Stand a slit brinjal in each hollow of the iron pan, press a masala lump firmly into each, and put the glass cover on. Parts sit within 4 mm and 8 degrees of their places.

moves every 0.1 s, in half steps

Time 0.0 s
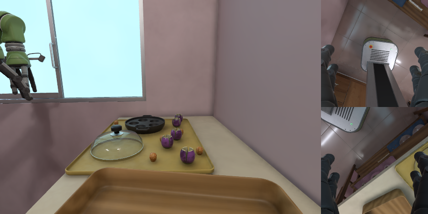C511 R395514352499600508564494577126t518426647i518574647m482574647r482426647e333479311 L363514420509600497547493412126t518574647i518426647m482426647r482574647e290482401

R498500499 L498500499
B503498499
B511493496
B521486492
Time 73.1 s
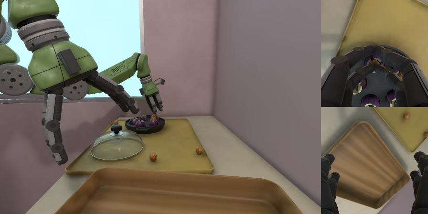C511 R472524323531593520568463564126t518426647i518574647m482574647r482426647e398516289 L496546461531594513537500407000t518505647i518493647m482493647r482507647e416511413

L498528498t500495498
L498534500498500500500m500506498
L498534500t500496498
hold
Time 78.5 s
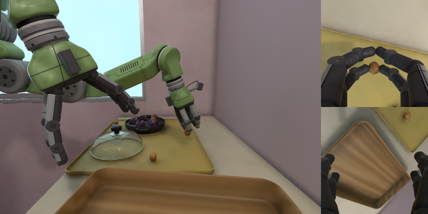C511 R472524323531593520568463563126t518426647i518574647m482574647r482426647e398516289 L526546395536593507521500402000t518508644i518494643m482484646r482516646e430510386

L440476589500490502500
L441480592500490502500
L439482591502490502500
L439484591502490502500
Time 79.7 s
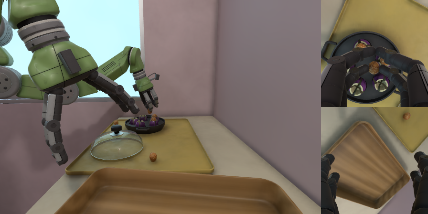C511 R472524323531593520568463564126t518426647i518574647m482574647r482426647e398516289 L489540453533593514542499409000t518508644i518494643m482484646r482516646e409515407

L446514578500492502500
L459516559500494500500
L471514539502494500500
L486508517
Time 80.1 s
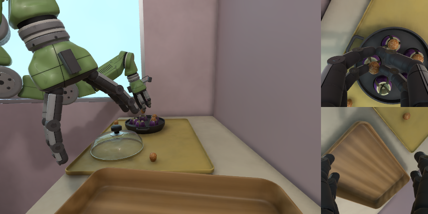C511 R472524324531593520568463564126t518426647i518574647m482574647r482426647e398516289 L480543466532594516546499411000t518508644i518494643m482484646r482516646e405516412

L495500505
hold
hold
hold
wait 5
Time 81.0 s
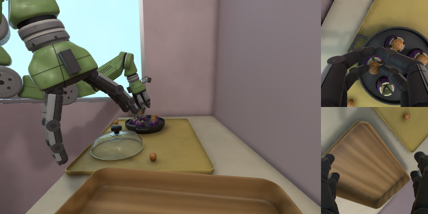C511 R472524323531593520568463564126t518426647i518574647m482574647r482426647e398516289 L480544467531594516547500412000t518509644i518494643m482484646r482516646e405516412

hold
L498500498
L500506498
L501514496
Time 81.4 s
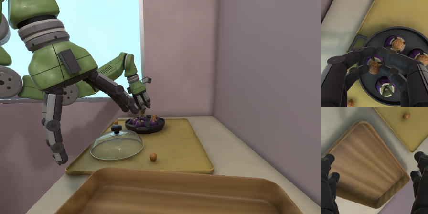C511 R472524323531593520568463564126t518426647i518574647m482574647r482426647e398516289 L480545467531594516547500412000t518509644i518494643m482484646r482516646e405516412

L501520496
L498522498
L498516500t500502501i500498501m500509497r500491497
L498510500t500507502i500491503m500502499r500498499
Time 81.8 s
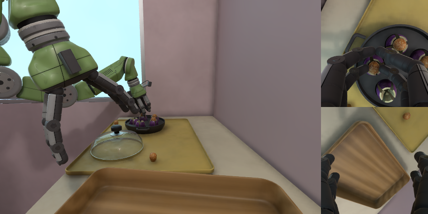C511 R472524323531593520568463564126t518426647i518574647m482574647r482426647e398516289 L480549467531594516547500412000t518510644i518494643m482484646r482516646e405518411

L498506498t500510503i500487504m500497500r500503500
Lt500509502i500488503r500505501
L498498498t500505501m500496501
L498492500
